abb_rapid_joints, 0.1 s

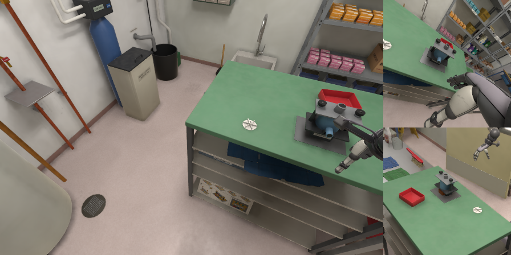R joints 115 77 79 119 -108 -87 79, 467 -275 219, -2 13 -99, 81 -58 -10, 81, tips 13 -10 103, 18 89 104, 3 90 105, -11 90 102. Torso joints 826. Base. Head 17 49. Camera 125 20 616, 63 19 -75, 29 -96 0
MoveAbsJ [115.2,76.9,78.7,119.4,-108.5,-87.5,78.8], vmax, fine, tool0;
g_MoveTo 80.6;
Set_thumb [12.5,-10.4,103.3];
Set_index [17.7,89.0,104.3];
Set_middle [3.3,89.6,105.3];
Set_ring [-10.5,89.9,102.2];
Set_torso [825.6];
Set_base [0.0,0.0,0.0];
Set_head [16.8,48.9];

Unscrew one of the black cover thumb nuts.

MoveAbsJ [111.1,77.5,85.4,119.0,-113.7,-95.8,80.3], vmax, fine, tool0;
